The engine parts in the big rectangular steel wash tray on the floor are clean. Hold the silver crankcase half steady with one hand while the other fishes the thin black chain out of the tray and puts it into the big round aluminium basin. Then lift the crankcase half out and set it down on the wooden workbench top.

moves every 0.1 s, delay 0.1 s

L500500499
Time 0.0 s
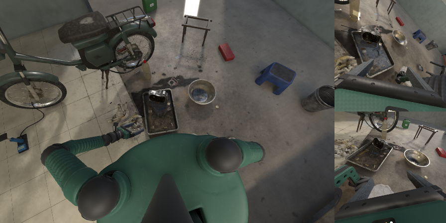C569 R574787300470560575574465557110e604670262 L446763318561562549578462450110e388649256 E483569

hold
B501497501
R499499499 B503490503
B505480505
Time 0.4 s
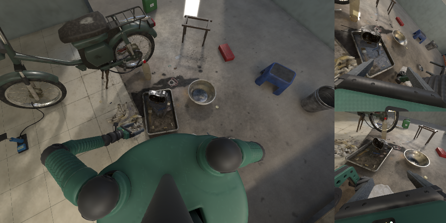C569 R575787301470560575574465557110e605670262 L447763319562562549578462450110e388649257 E483569

B508469508
B511459511
B513451513
B514445515
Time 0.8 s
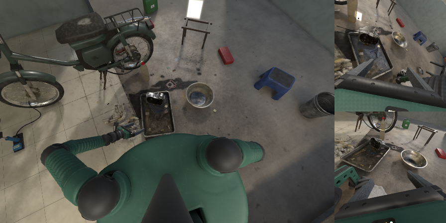C569 R576787301470560575574465557110e603670261 L448763319562562548578462450110e387649256 E483569

B516441516
B517439516
B517439517
B516441516
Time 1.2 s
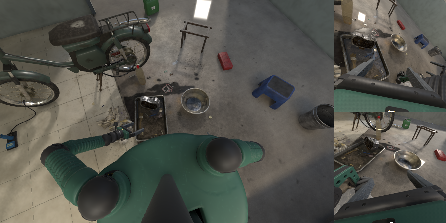C569 R574788300470560574574465558110e601670259 L447763318561562548578462450110e385649255 E483569

B515444515
B514449513
R500500501 B512457511
B510465509
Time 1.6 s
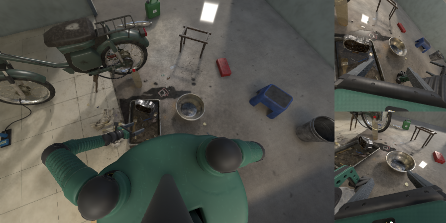C569 R575787303470559575574465557110e603670264 L447763321561562549578462450110e387649259 E483569

B507473507
B504483505
hold
hold
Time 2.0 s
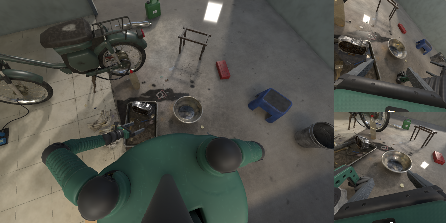C569 R574788303470560574574466558110e603670265 L446763321561563548578462450110e388649260 E483569

hold
hold
hold
hold
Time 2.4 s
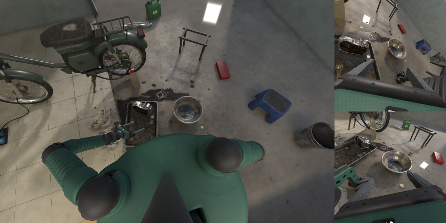C569 R576787303470560575574465557110e606670266 L448763321562562548578462450110e390649261 E483569

hold
hold
hold
Re497502510
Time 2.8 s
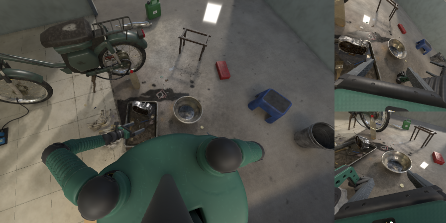C569 R576788303470560575574465557110e606670266 L448763321561562548578462450110e390649260 E483569

Re494503519
Re491504522
R499499501500500500460e491504520 L500499500500500500460
R496497504499501500460e495501515 L498498502499498498460
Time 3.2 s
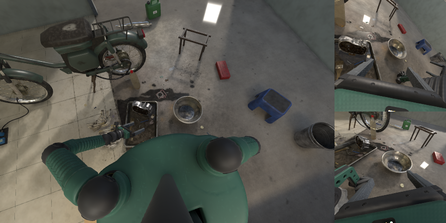C569 R576788303470560574574465558110e603671272 L448763321561562548578462450110e390649260 E483569

R491496508498503501460e500496511 L495497504499495496460
R484493516497506501460 L491496507498492493460
R476490523495507502460 L488496510497489490460
R469488527493508503466 L486495513496487489468
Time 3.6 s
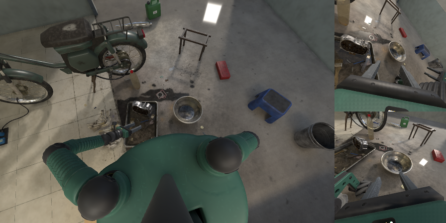C569 R570786309474562574578469554054e603670278 L445762324562559552579454458059e390650261 E483569

R467487529493509503500 L485495513496486489500
R466486529494509503500 L485495513496486488500
R467486529494509503500 L485495512496487488500
R467487529493509503500 L485495513496487489500
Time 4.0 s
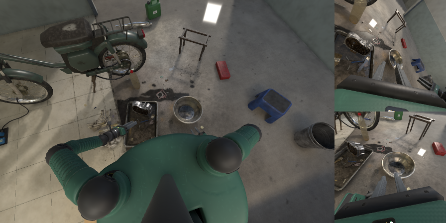C569 R556781321481569570586477546027e604665286 L439760330560552561576438478034e392652260 E483569

R467487529493509504500 L484495513496486489500
R467487529493509504500 L484494513496486488500
R467487529493509503500 L484495512496486488500
R466487529493509503500 L485495513496486489500
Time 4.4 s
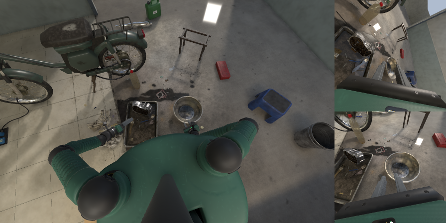C569 R542776334486575564592486536027e601664293 L432759335556546569566425497034e393655259 E483569

R467487529494509503500 L484495513496486489500
R467487528494510503500 L484495513497486489500
R467487528493510503500e476501523 L484495513497486489500
R467487528493509503500e473497528 L484496512496487488500
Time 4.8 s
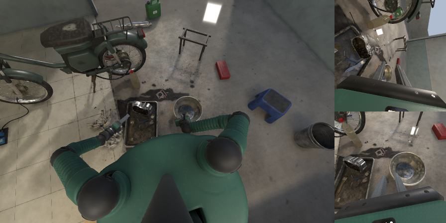C569 R528771347492581558597493523027e594665301 L425757341548541578551415514034e394657257 E483569

R467486529493509503500 L483496512496487488500
R467486529493509503500 L484495513496486489500
R467487528493509503500 L484495512496486489500
R469488527494509503500 L485496511496487489500
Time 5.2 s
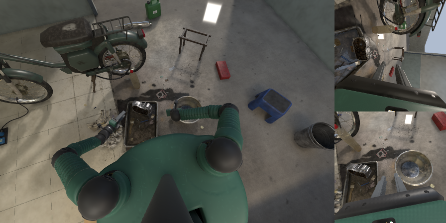C569 R513765359496587549600499510027e582663312 L418756346538539584531409528034e394658256 E483569

R472488524495508503500 L486496511496488490500
R479490518496506502500 L489496508497490492500
R487493511497504502500 L492497505498493495500
R494496505 L497498502
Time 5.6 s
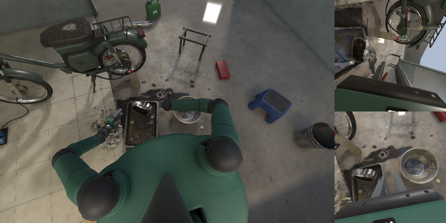C569 R502762368498590543600503499027e570663318 L413755350530539587513408536034e394659255 E483569

hold
L500498500
hold
hold
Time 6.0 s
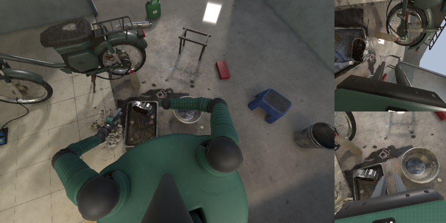C569 R501761369498591542600504498027e569662319 L412755351529539588512408537034e394659255 E483569

hold
R501498499 L501497499
hold
L501497499
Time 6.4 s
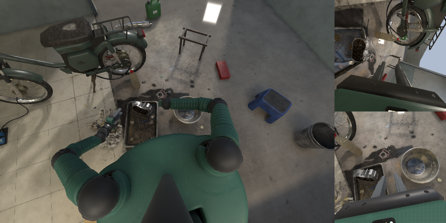C569 R502761369498591542600504498027e569662318 L412754351529539588512408537034e394658255 E483569

hold
L501498500
hold
R500498499
